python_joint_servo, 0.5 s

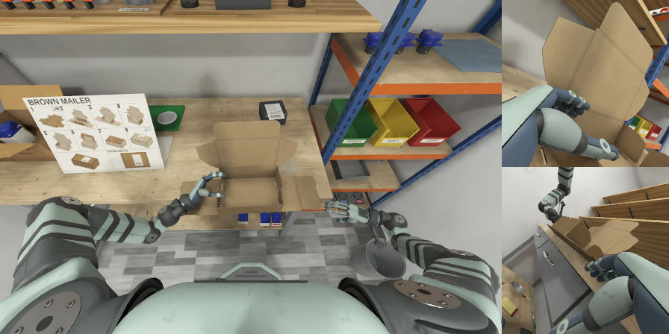R joints 26 60 90 53 -60 -76 -92, 358 -329 849, 21 69 -70, 21 66 72, 81, tips 13 -11 103, 18 88 104, 3 90 105, -10 91 102. L joints 67 50 38 103 -70 -10 -39, 418 100 984, 5 -100 -6, -97 -3 -24, 60, tips 16 -4 107, 18 -76 106, 5 -78 105, -5 -80 102. Torso joints 823. Base. Head 0 56. Camera 121 -2 1544, 56 0 -83, 0 -100 0
right.servo_j([0.455, 1.054, 1.574, 0.927, -1.044, -1.328, -1.606])
right.gripper.move(0.081)
right.move_thumb(0.013, -0.011, 0.103)
right.move_index(0.018, 0.088, 0.104)
right.move_middle(0.003, 0.090, 0.105)
right.move_ring(-0.010, 0.091, 0.102)
left.servo_j([1.174, 0.865, 0.656, 1.789, -1.218, -0.174, -0.675])
left.gripper.move(0.060)
left.move_thumb(0.016, -0.004, 0.107)
left.move_index(0.018, -0.076, 0.106)
left.move_middle(0.005, -0.078, 0.105)
left.move_ring(-0.005, -0.080, 0.102)
torso.move(0.823)
base.move(0.000, 0.000, 0.000)
head.move(-0.001, 0.978)

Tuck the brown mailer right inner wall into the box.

right.servo_j([0.695, 1.092, 1.172, 1.137, -1.088, -1.084, -1.680])
right.move_thumb(0.013, -0.011, 0.104)
right.move_index(0.018, 0.089, 0.104)
right.move_middle(0.003, 0.089, 0.105)
left.servo_j([1.166, 0.863, 0.656, 1.775, -1.207, -0.168, -0.654])
left.gripper.move(0.062)
left.move_thumb(0.013, -0.002, 0.106)
left.move_middle(0.003, -0.078, 0.105)
left.move_ring(-0.011, -0.081, 0.102)
